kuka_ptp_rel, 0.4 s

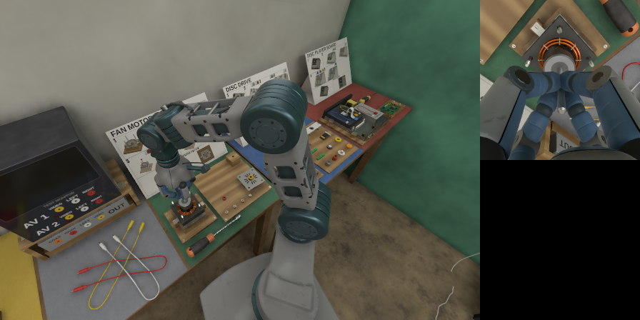R joints 39 -87 16 104 0 60 -60, 437 173 974, 0 0 -100, -31 95 0, 1, tips 0 -9 157, 10 0 158, 0 11 158, -10 0 157. Torso joints 593. Base. Camera 14 134 1563, 62 -24 -75, -37 -93 0

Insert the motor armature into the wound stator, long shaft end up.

PTP_REL {A1 0.07, A2 -0.03, A3 0.50, A4 0.51, A5 -0.04, A6 -1.00, A7 -0.01}
GRIP(0.0)
